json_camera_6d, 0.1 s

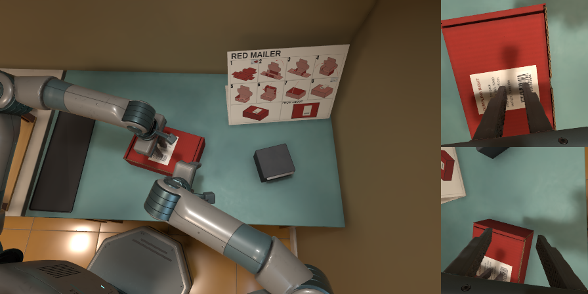R -84 96 788, 12 -5 99, -28 96 9, 75. L -213 10 909, 0 34 94, -30 90 -33, 27. Base. Camera 1759, 0 -35 -94
{"right": {"position": [-0.084, 0.096, 0.788], "rotation": [0.953, 0.285, -0.102, -0.277, 0.957, 0.087], "gripper": 0.075}, "left": {"position": [-0.213, 0.010, 0.909], "rotation": [0.954, 0.282, -0.105, -0.301, 0.896, -0.327], "gripper": 0.027}, "base": [0.000, 0.000, 0.000]}

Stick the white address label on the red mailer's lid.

{"right": {"position": [-0.048, 0.110, 0.773], "rotation": [0.953, 0.284, -0.106, -0.284, 0.959, 0.013], "gripper": 0.084}, "left": {"position": [-0.213, 0.016, 0.921], "rotation": [0.954, 0.282, -0.106, -0.301, 0.895, -0.330], "gripper": 0.027}, "base": [0.000, 0.000, 0.000]}
